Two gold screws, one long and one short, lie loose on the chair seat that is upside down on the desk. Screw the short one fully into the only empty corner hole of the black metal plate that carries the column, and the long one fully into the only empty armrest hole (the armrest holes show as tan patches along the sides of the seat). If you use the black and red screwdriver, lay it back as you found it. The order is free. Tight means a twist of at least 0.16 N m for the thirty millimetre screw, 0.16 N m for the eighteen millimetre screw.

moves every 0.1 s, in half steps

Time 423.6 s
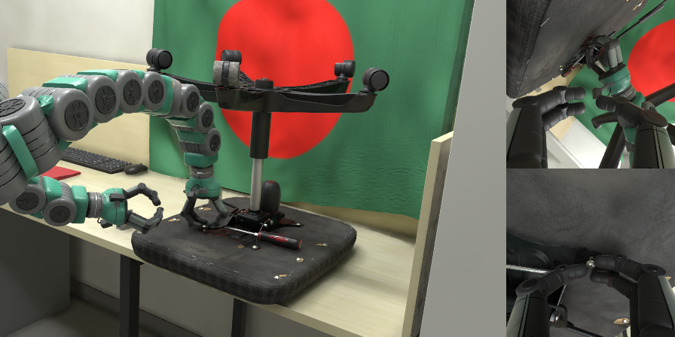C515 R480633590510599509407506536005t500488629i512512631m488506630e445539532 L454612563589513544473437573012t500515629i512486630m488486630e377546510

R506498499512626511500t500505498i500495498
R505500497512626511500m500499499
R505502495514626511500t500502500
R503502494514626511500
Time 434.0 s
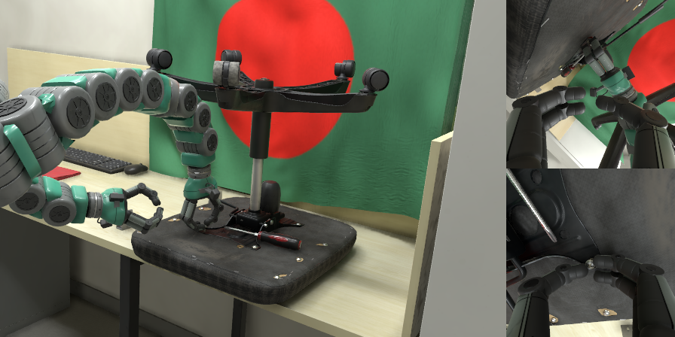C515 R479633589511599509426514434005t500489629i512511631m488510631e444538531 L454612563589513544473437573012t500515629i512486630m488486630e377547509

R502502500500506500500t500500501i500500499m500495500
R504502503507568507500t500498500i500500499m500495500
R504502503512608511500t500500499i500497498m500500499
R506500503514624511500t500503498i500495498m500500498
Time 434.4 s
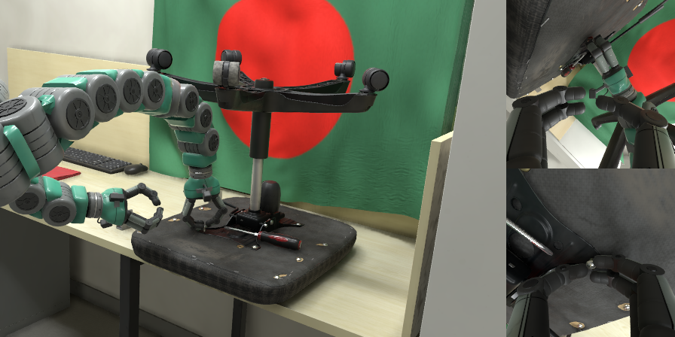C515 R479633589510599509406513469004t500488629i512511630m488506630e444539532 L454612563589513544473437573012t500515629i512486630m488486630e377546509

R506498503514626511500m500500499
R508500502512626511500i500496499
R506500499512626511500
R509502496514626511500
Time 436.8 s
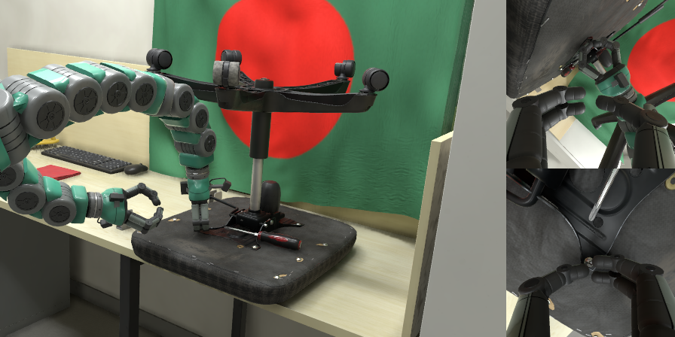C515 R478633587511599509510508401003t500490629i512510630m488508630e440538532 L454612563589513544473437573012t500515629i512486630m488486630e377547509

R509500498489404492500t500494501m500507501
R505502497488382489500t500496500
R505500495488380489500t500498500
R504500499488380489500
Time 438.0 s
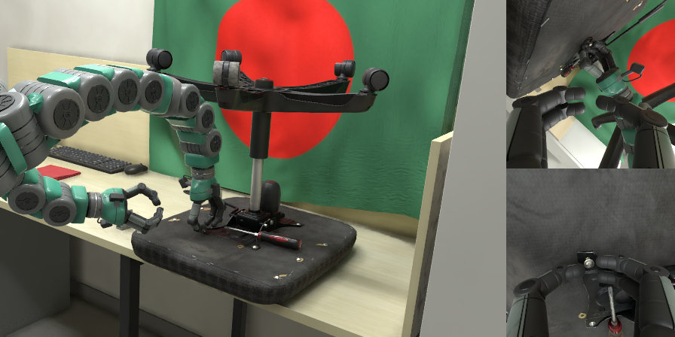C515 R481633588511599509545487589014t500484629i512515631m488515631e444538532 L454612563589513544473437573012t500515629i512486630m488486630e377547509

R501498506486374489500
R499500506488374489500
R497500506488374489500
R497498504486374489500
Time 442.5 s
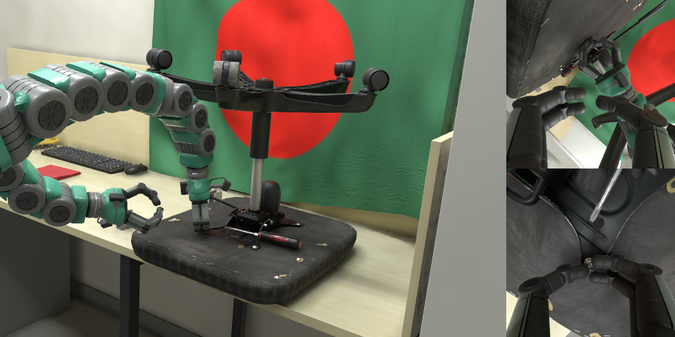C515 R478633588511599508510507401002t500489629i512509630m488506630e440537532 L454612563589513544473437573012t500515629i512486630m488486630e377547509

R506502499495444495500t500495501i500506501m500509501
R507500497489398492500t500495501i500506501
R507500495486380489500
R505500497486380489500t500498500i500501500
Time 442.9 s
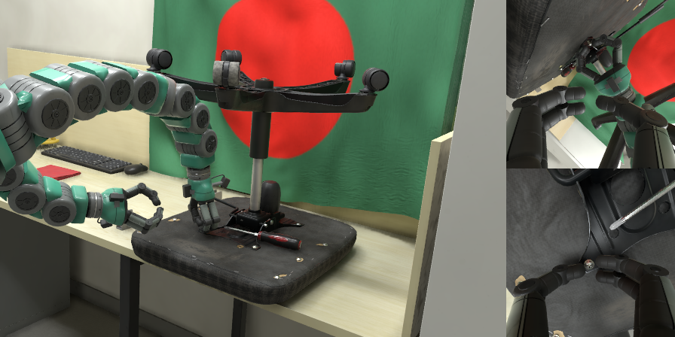C515 R479633587511599509562500422013t500484629i512515631m488514631e441537532 L454612563589513544473437573012t500515629i512486630m488486630e377547509

R507500497486380489500t500499500
R506500499486380489500
R506500499485380491500
R506500501485380491500
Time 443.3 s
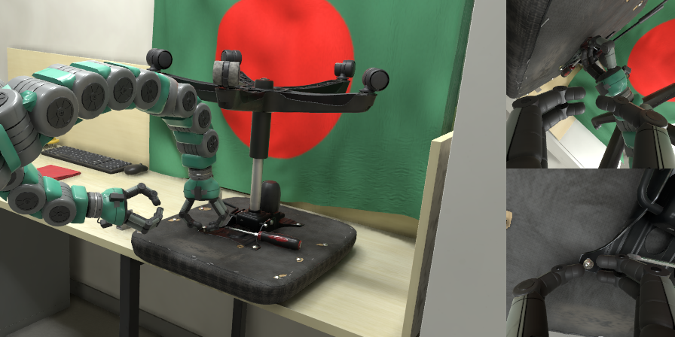C515 R480633587512599508598490484015t500483629i512515631m488515631e442537532 L454612563589513544473437573012t500515629i512486630m488486630e377547509

R504500503488380489500
R506498503488380489500
R503498505486378489500
R505500505486376489500
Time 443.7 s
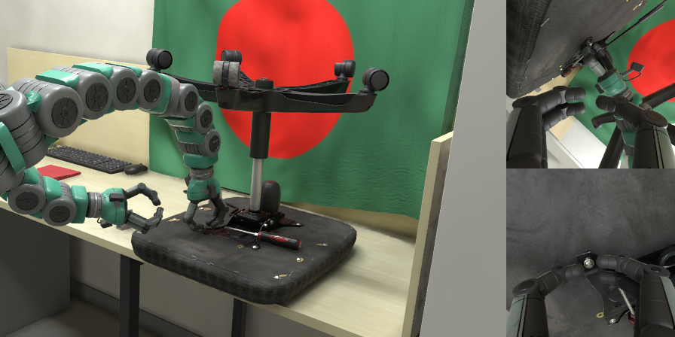C515 R481633587512599509575485564015t500483629i512515631m488515631e443537532 L454612563589513544473437573012t500515629i512486630m488486630e377547509

R503500507486376489500
R501498506486374489500
R499498506486374489500
R499498504486374489500
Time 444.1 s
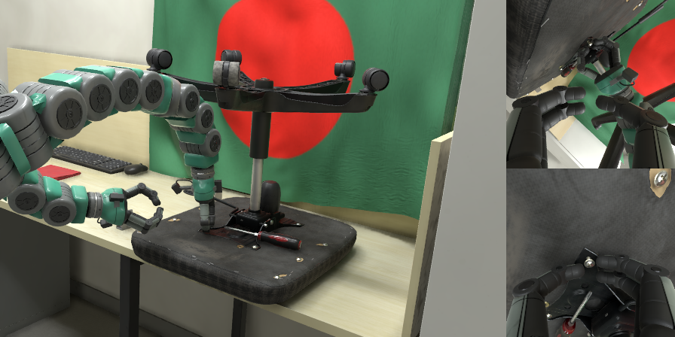C515 R481633588511599509486493599015t500483629i512515631m488515631e444538532 L454612563589513544473437573012t500515629i512486630m488486630e377547509

R495500505484374489500
R495500505484374489500
R493500505486374489500
R496500501485376491500
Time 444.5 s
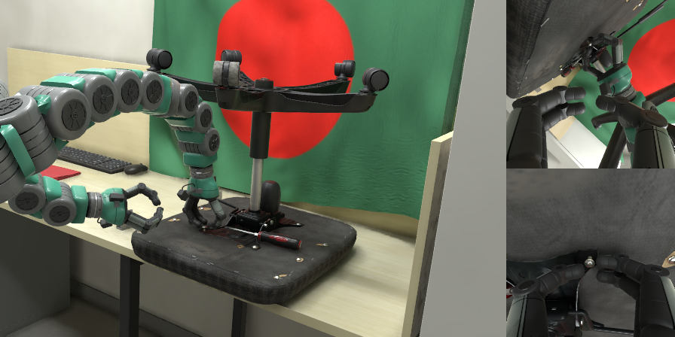C515 R480633590512599509414506551015t500483629i512515631m488515631e444538533 L454612563589513544473437573012t500515629i512486630m488486630e377547509

R494500499486376489500
R492502498486374489500t500502500i500498500m500498500
R494500497486374489500t500505500i500495500m500495500
R494502497485378491500i500495500m500495500
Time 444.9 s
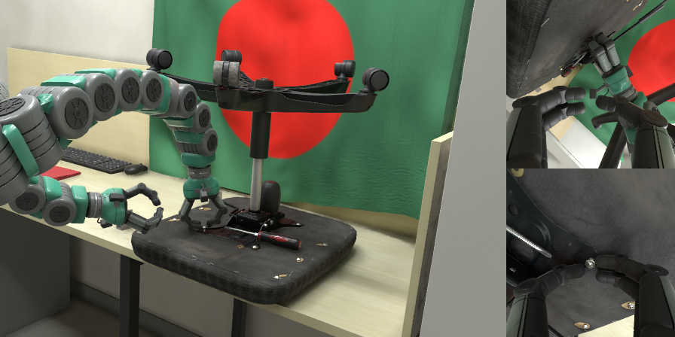C515 R479633589511599509407514465011t500485629i512513631m488513631e443538532 L454612563589513544473437573012t500515629i512486630m488486630e377547509

R499500496489414492500t500504500i500495500m500495500
R498500500496466497500t500503500i500499500m500495500
R502500502504534503500t500498500m500495500
R504500503511588508500t500500499i500498499m500499499
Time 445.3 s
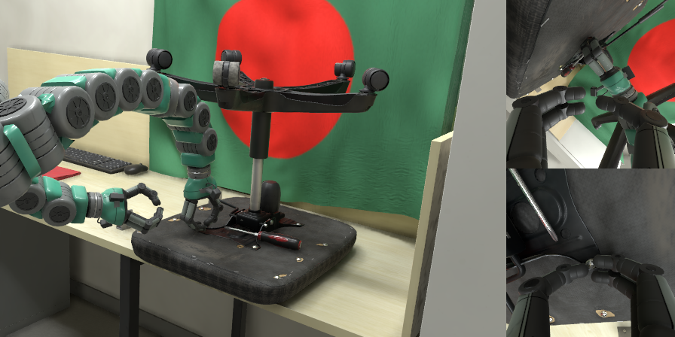C515 R479633589511599509421514440004t500489629i512511631m488507631e444538532 L454612563589513544473437573012t500515629i512486630m488486630e377547509

R506500503514616511500t500502498i500496498m500499498
R506500503514624511500
R506500501514626511500t500503499
R506500501514626511500
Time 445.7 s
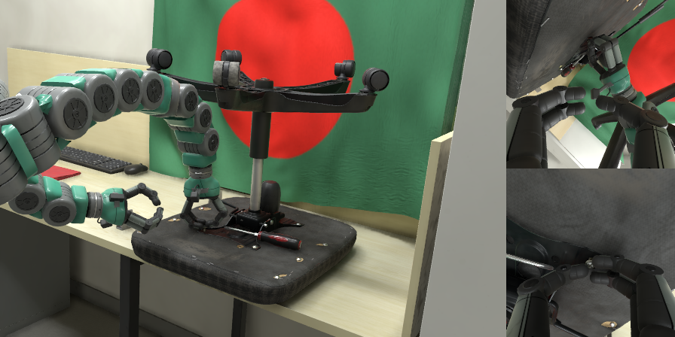C515 R480633589511599509401510510002t500489629i512510630m488506629e444538533 L454612563589513544473437573012t500515629i512486630m488486630e377547509

R509500498514626511500
R507500497514626511500
R507500495514626511500
R505502495514626511500
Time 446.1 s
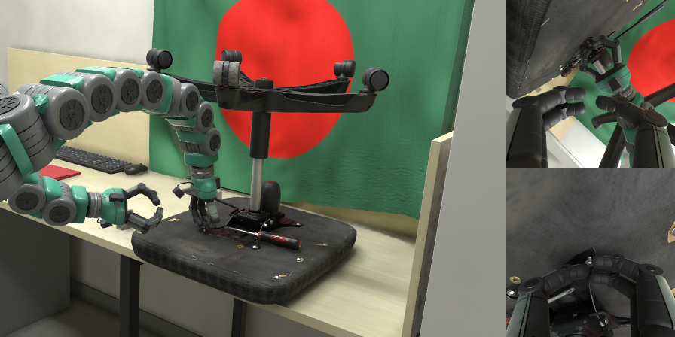C515 R481633589511599509455497589002t500489629i512510630m488506629e444538533 L454612563589513544473437573012t500515629i512486630m488486630e377547509

R503502494514626511500
R503502494514626511500
R501502494514626511500
R499502496515626509500
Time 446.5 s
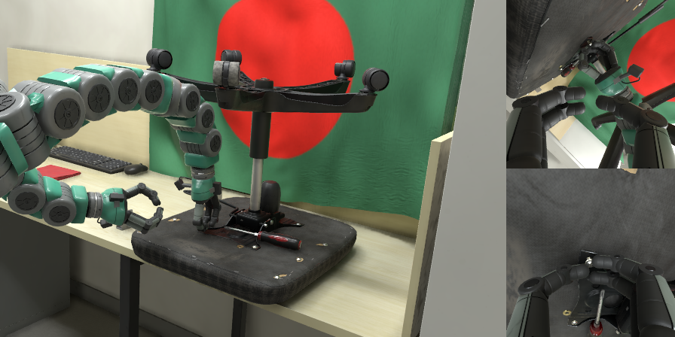C515 R481633587511599509542488590002t500489628i512510630m488506629e444537532 L454612563589513544473437573012t500515629i512486630m488486630e377547509

R499502496515624509500
R498502498514622511500
R496502497514620511500
R496502501512620511500
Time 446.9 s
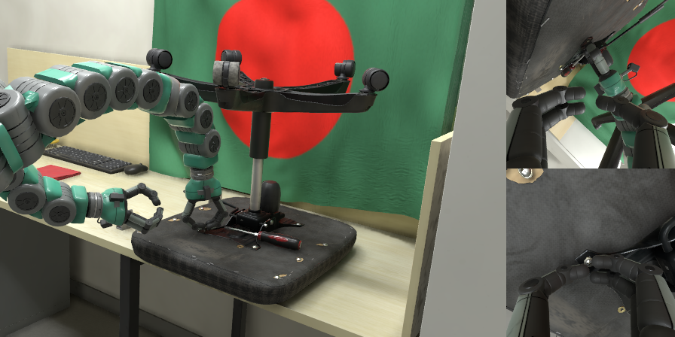C515 R480633586511599509596487526001t500490628i512509631m488506629e443536531 L454612563589513544473437573012t500515629i512486630m488486630e377547509

R493502503514620511500
R495502505515620509500
R495502505513620509500
R497500507513620509500
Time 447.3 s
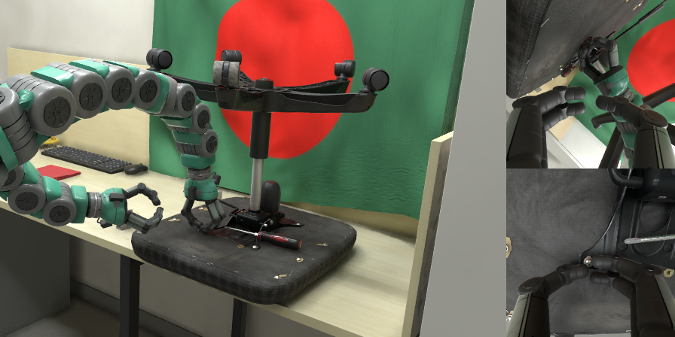C515 R479633586511599509583496444001t500489628i512509631m488506629e442536531 L454612563589513544473437573012t500515629i512486630m488486630e377547509

R498500510515622509500
R500500510514624511500
R502500509513604509500i500497499
R505500505507556503500t500499500i500500499m500503501
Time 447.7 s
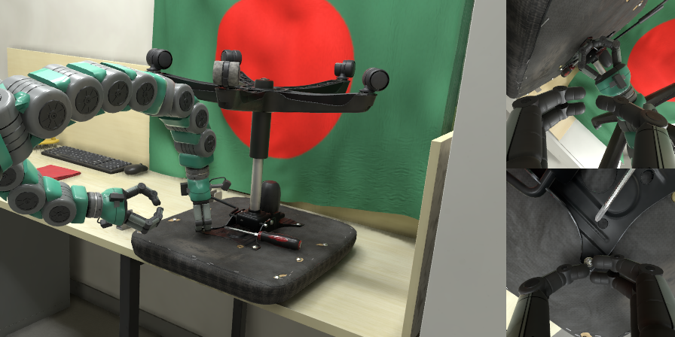C515 R478633587511599508516507401001t500490629i512510630m488506629e440538532 L454612563589513544473437573012t500515629i512486630m488486630e377547509

R506500503t500495501i500504501m500507502
Rt500494501i500505501m500509502
Rt500494501i500505501
Rt500497500
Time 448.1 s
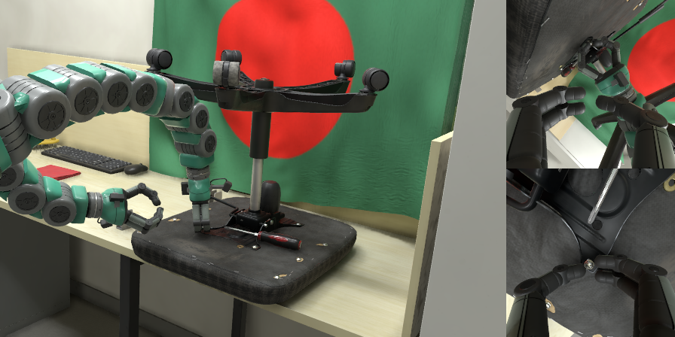C515 R478633588512599509508508401013t500484629i512514631m488514631e440538532 L454612563589513544473437573012t500515629i512486630m488486630e377547509

Rt500499500i500501500m500501500
R500500500
R500500500498494500500
R500500498494456497500
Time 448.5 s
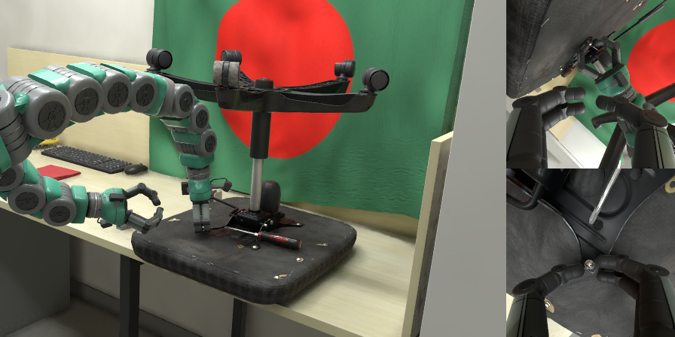C515 R478633588511599508513507401015t500483629i512515631m488515631e440538533 L454612563589513544473437573012t500515629i512486630m488486630e377547509

R501500496489410492500
R503500494488384489500
R505500497486380489500
R507500497485380491500
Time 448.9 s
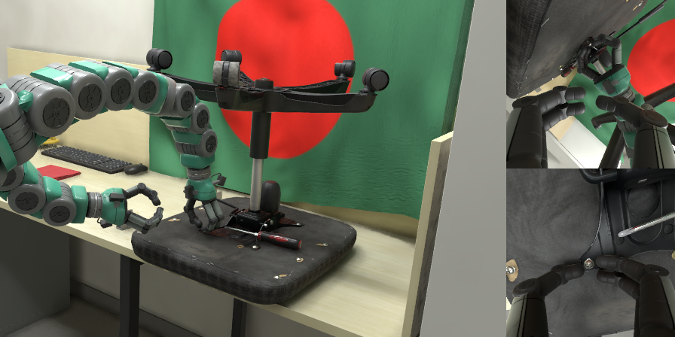C515 R479633587512599508580496440015t500483629i512515631m488515631e441537532 L454612563589513544473437573012t500515629i512486630m488486630e377547509

R507500497485380491500
R507500497488380489500
R506500501488380489500
R506500503486380489500
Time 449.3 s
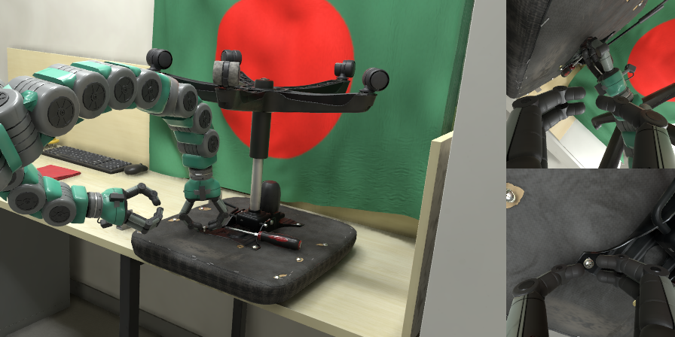C515 R480633587512599509597487521015t500483629i512515631m488515631e443536531 L454612563589513544473437573012t500515629i512486630m488486630e377547509

R506500503486382489500
R506498503485380491500
R503498505485376491500
R503500507486374489500
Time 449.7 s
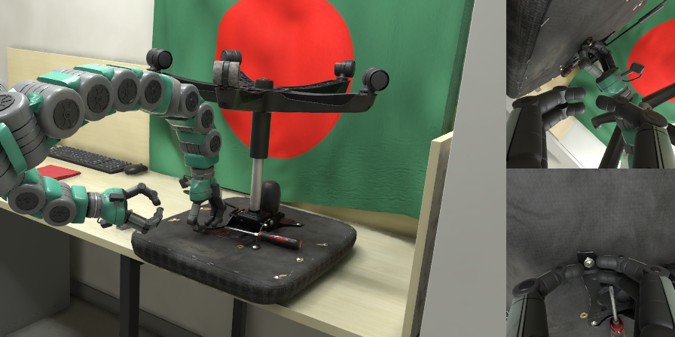C515 R481633588511599508546487588015t500483629i512515631m488515631e444537532 L454612563589513544473437573012t500515629i512486630m488486630e377547509

R501498506486374489500
R499498506486374489500
R499498506486374489500
R497500506486374489500
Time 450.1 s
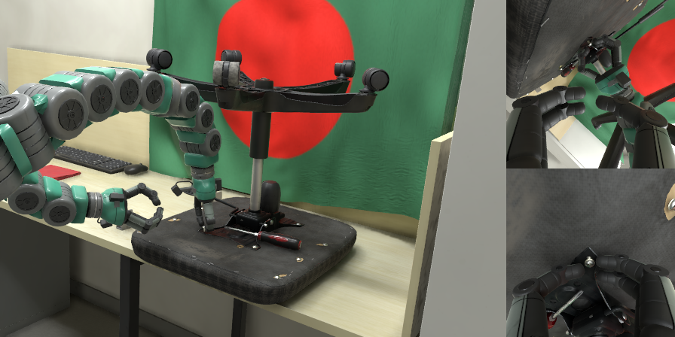C515 R481633589512599509460497592015t500483629i512515631m488515631e444538533 L454612563589513544473437573012t500515629i512486630m488486630e377547509

R497500504486374489500
R493500503486374489500
R493500503486374489500
R494500501486376489500
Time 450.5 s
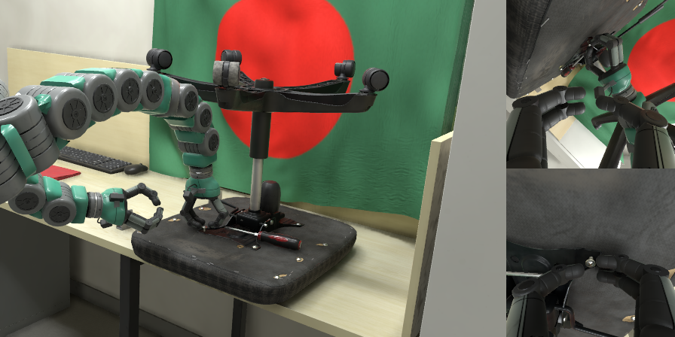C515 R480633590512599509404509526015t500483629i512515631m488515631e444538533 L454612563589513544473437573012t500515629i512486630m488486630e377547509

R494502499486376489500
R494500497486374489500t500506500i500495500m500494500
R494502497484374489500
R496500497487402491500i500495500m500494500
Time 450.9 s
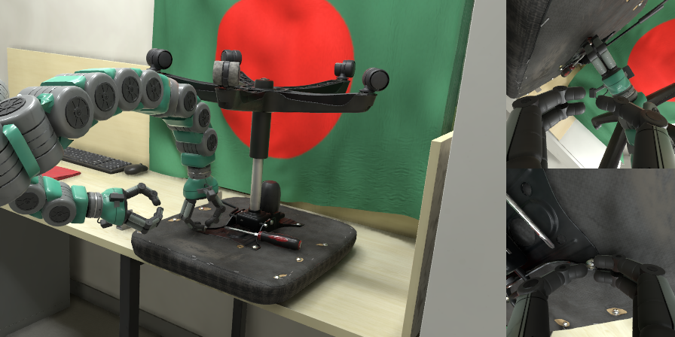C515 R479633589512599508419515443006t500488629i512511631m488510631e443538532 L454612563589513544473437573012t500515629i512486630m488486630e377547509

R496502499494450497500t500504500i500495500m500494500
R502500500502512502500t500499500i500499500m500497500
R504500503509572508500t500502498i500497498m500498498
R506500503512612511500
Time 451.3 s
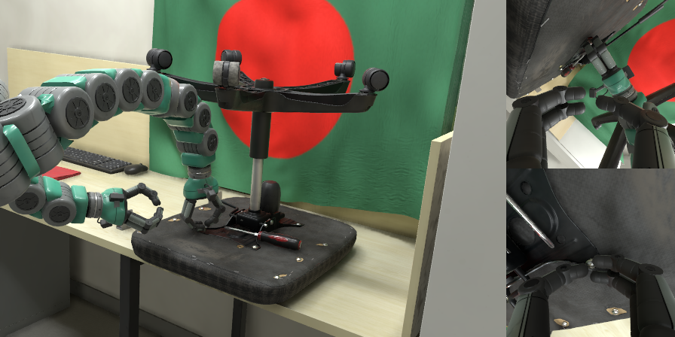C515 R479633589511599509409513460002t500489629i512510631m488506630e444538532 L454612563589513544473437573012t500515629i512486630m488486630e377547509

R506500503514624511500t500503498i500495498m500498498
R506500501515626509500i500496499
R506500501515626509500m500499500
R508500500514626511500t500503498
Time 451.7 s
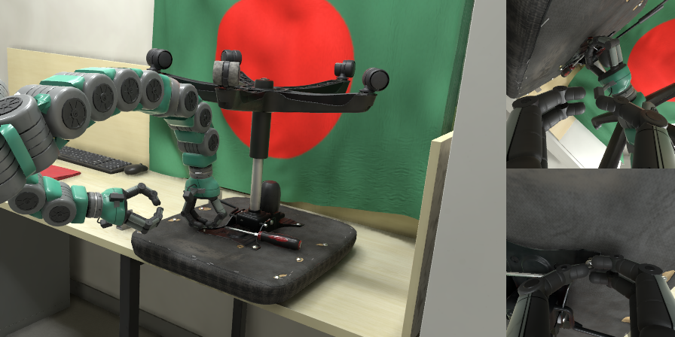C515 R480633589511599509412506547001t500489629i512509630m488505629e444538533 L454612563589513544473437573012t500515629i512486630m488486630e377547509

R508500500514626511500
R507500497514626511500
R507500495514626511500
R505500495514628511500
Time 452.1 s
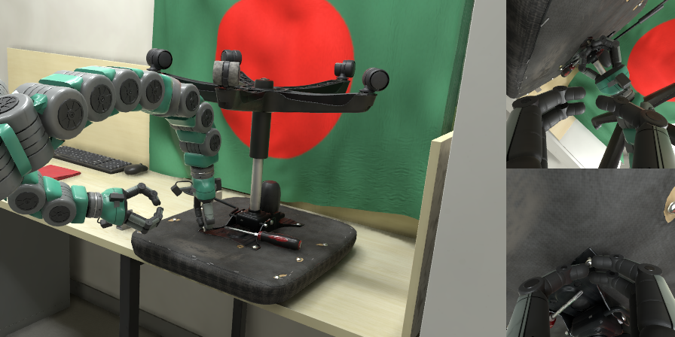C515 R481633588511599508480494598001t500489629i512509630m488505629e444538533 L454612563589513544473437573012t500515629i512486630m488486630e377547509

R505502495515628509500
R503502494515626509500
R501502494514626511500
R501502496514624511500
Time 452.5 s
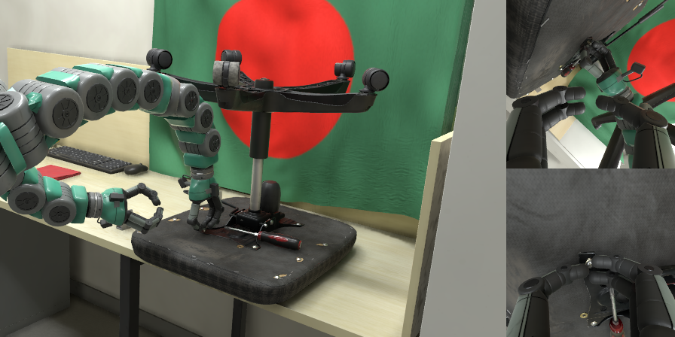C515 R480633587511599508564487576001t500489629i512509631m488505629e443537532 L454612563589513544473437573012t500515629i512486630m488486630e377547509

R501502496515624509500
R499502496515620509500
R498502498515620509500
R498502500514620511500
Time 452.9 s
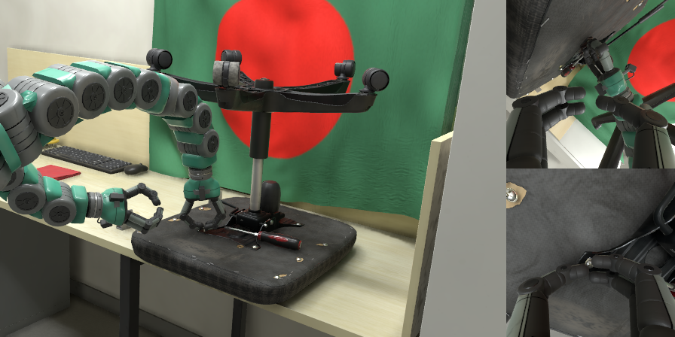C515 R480633587511599509599489500001t500489629i512509631m488505629e442537532 L454612563589513544473437573012t500515629i512486630m488486630e377547509

R498502500514620511500
R498502502513620509500
R498502502513622509500
R497502504514622511500
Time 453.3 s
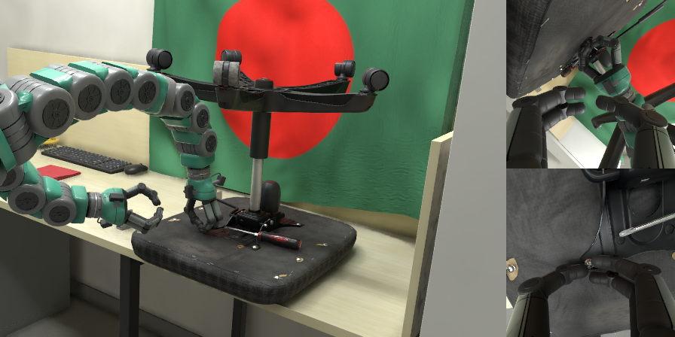C515 R479633587511599508566499425001t500489629i512509631m488505629e441537532 L454612563589513544473437573012t500515629i512486630m488486630e377547509

R497502506514622511500
R499500504513612509500
R501500504509570506500t500501499i500500499m500503501
R502500500502516500500t500498500i500503500m500507501
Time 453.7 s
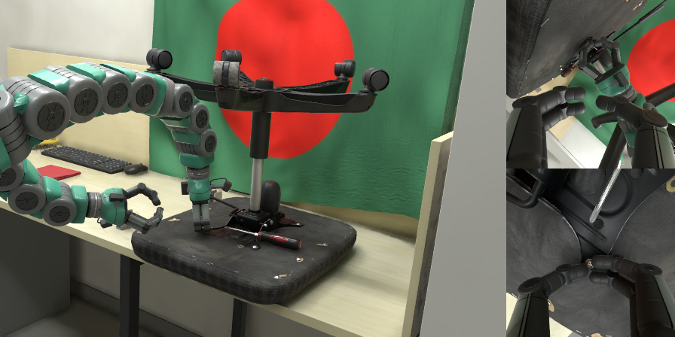C515 R478633588511599509509508401002t500489629i512509630m488506630e440538533 L454612563589513544473437573012t500515629i512486630m488486630e377547509

R503500496495450495500t500495500i500506500m500509501
R505500495489402492500i500506500
R505500495488380489500t500496500i500504500m500504500
R505500497486378489500t500499500m500502500
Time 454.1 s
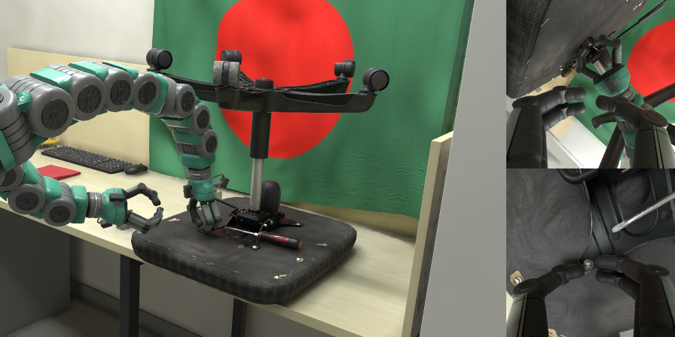C515 R479633587511599509569498427014t500484629i512515630m488514630e441537532 L454612563589513544473437573012t500515629i512486630m488486630e377547509

R504500499486380489500
R506500499486380489500
R506500499488380489500
R506500501487380491500
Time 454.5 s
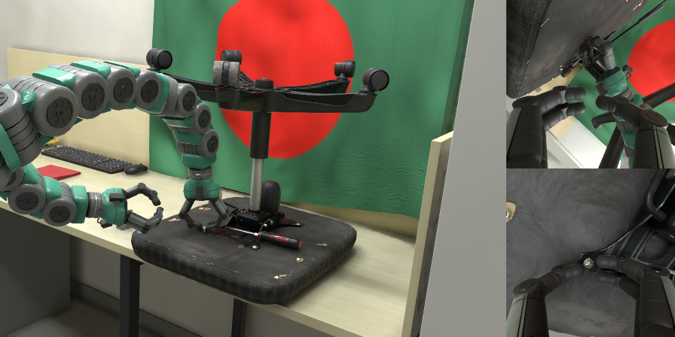C515 R480633587512599509599488503014t500484629i512515631m488515630e442536532 L454612563589513544473437573012t500515629i512486630m488486630e377547509

R506500501485380491500
R506500503486380489500
R505498505486380489500
R503498507486376489500
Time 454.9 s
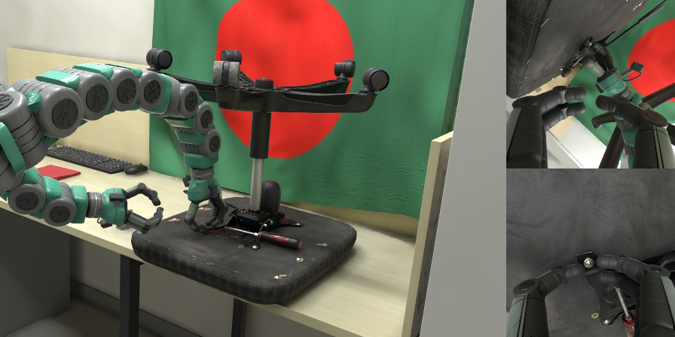C515 R481633587512599508561486578014t500484629i512515631m488515630e443537532 L454612563589513544473437573012t500515629i512486630m488486630e377547509

R501498506486374489500
R501498506486374489500
R499498506486374489500
R499500504486374489500
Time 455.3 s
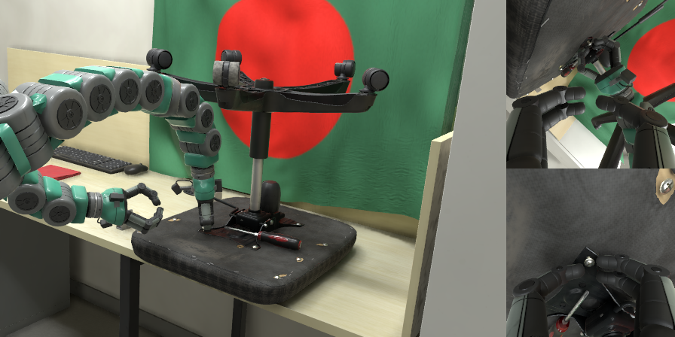C515 R481633589512599509477494597014t500484629i512515631m488515630e444538533 L454612563589513544473437573012t500515629i512486630m488486630e377547509

R497500506486374489500
R497500506486374489500
R493500503486374489500
R494500501484374489500
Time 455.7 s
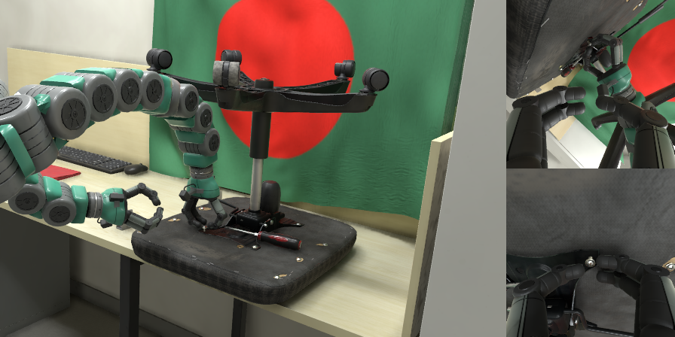C515 R480633589512599509410507543014t500484629i512515631m488515630e444538533 L454612563589513544473437573012t500515629i512486630m488486630e377547509

R494500501484376489500
R494502501485376491500
R494502497485374491500
R495502495486374489500
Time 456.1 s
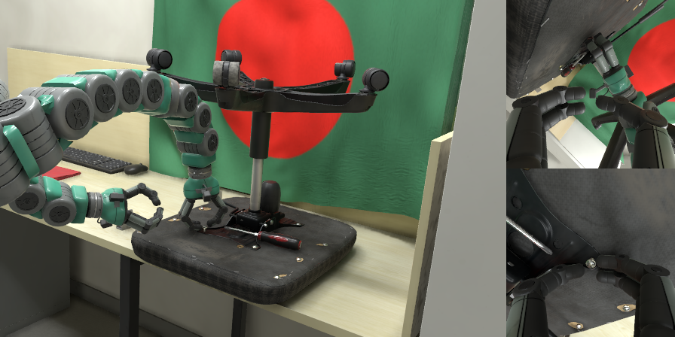C515 R479633589511599508406513467014t500484629i512515631m488515630e444539532 L454612563589513544473437573012t500515629i512486630m488486630e377547509

R496500497489410492500
R498500498494458497500
hold
hold
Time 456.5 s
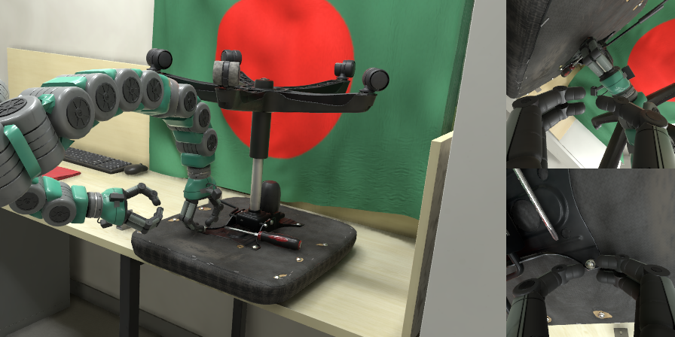C515 R479633589511599508428514432014t500484629i512515631m488515630e444539532 L454612563589513544473437573012t500515629i512486630m488486630e377547509

R498500502t500502500i500499500m500499500
R497500504502510500500t500506500i500495500m500495500
R501500504507550505500
R504500503513594509500t500504500i500495500m500495500
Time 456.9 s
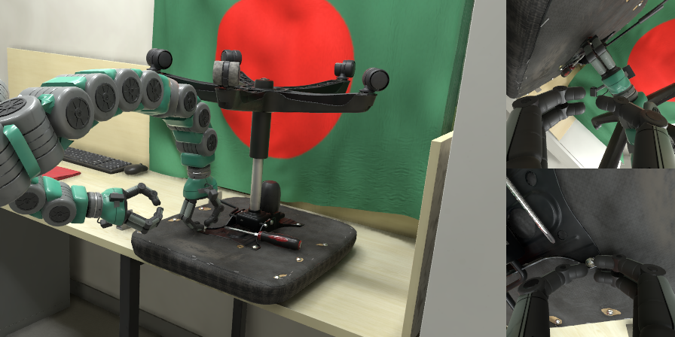C515 R479633589511599509419514443007t500488630i512512631m488511630e444539532 L454612563589513544473437573012t500515629i512486630m488486630e377547509

R506500501514620511500t500498500i500499500m500495500
R506500503514624511500i500501500m500495500
R508500502514626511500i500501500m500495500
R506500499514626511500t500503498i500497499m500500499
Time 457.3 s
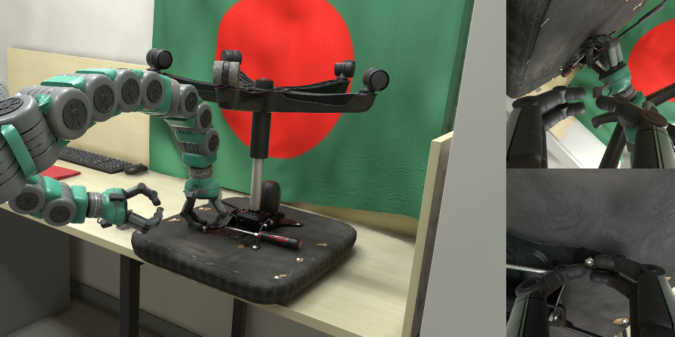C515 R480633590511599509404508526006t500486630i512512631m488506631e444538533 L454612563589513544473437573012t500515629i512486630m488486630e377547509

R507498497514626511500t500505497i500496498m500500498
R505498497514626511500t500505499i500496499m500501499
R505500495514624511500t500503499
R503500494514626513500
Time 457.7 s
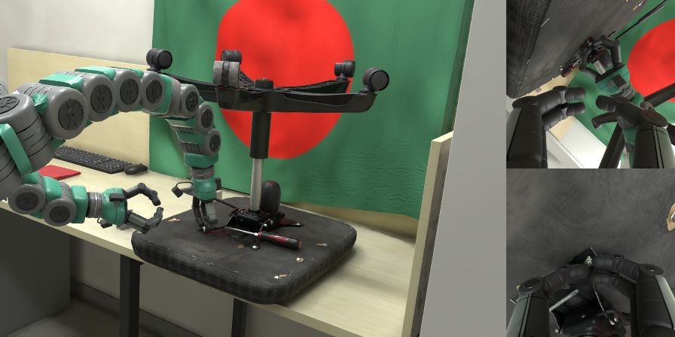C515 R481633589511599509469495595002t500489629i512510630m488506629e444538533 L454612563589513544473437573012t500515629i512486630m488486630e377547509

R501500494514626513500
R499502494514626511500
R497502493514626511500t500503499i500497499m500499500
R495502495514624511500
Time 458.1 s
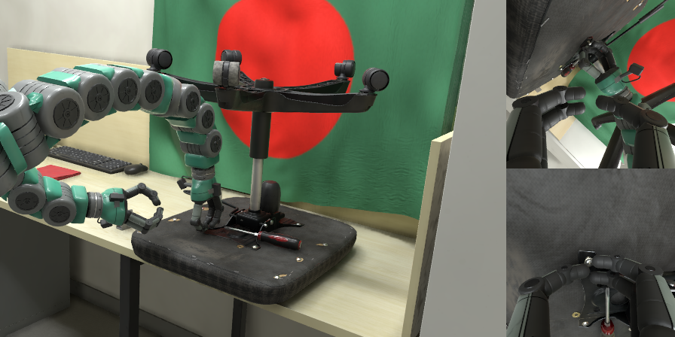C515 R481633587511599509555487582001t500490629i512510631m488506629e444537532 L454612563589513544473437573012t500515629i512486630m488486630e377547509

R494502497514624511500
R494502499512622511500
R494502501512620511500
R493502503515620509500
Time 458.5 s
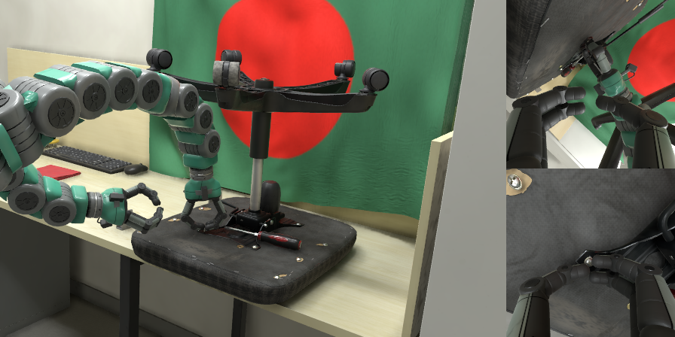C515 R480633586511599509599489511000t500490629i512510631m488505629e443537531 L454612563589513544473437573012t500515629i512486630m488486630e377547509

R493502505515620509500
R495502507514620511500
R497502507514620511500
R496502509514620511500
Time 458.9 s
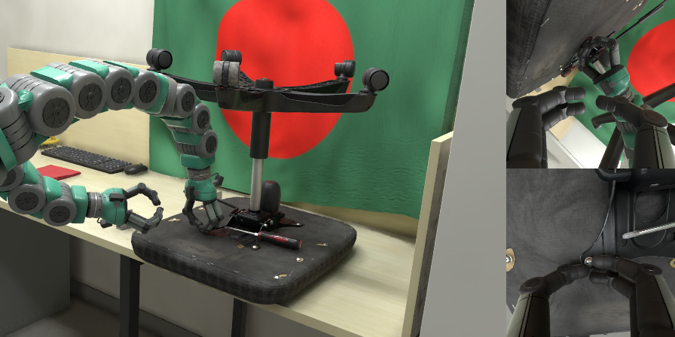C515 R478633586511599509574498433000t500490629i512510631m488505629e442536531 L454612563589513544473437573012t500515629i512486630m488486630e377547509

R498500510512622511500
R500500510514624511500i500496498
R502500509511594506500t500501499i500497499m500501501
R503500505506546503500t500498499i500500499m500505501
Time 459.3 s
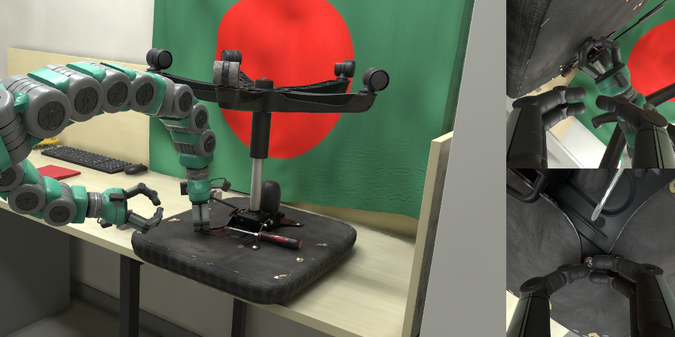C515 R478633588511599509510508401001t500490629i512510631m488506629e440538532 L454612563589513544473437573012t500515629i512486630m488486630e377547509

R504500501498482498500t500495500i500504500m500509501
R506500499491422492500t500494500i500505500m500509501
R507500497488386489500t500494501
R507500497486378489500t500497500
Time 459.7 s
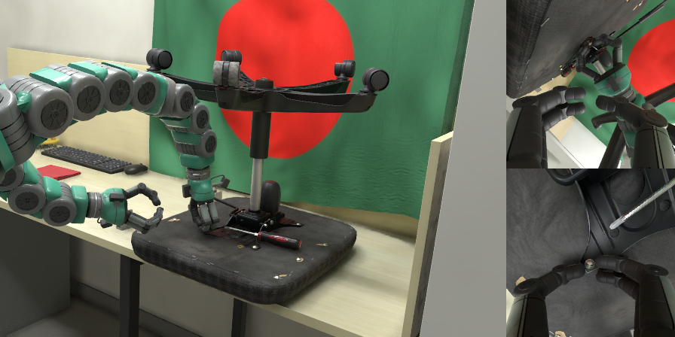C515 R479633587511599509561500421014t500484630i512514630m488515631e441537532 L454612563589513544473437573012t500515629i512486630m488486630e377547509

R505500497488380489500t500499500m500501500
R507500497488380489500
R506500499486380489500
R504500501486380489500
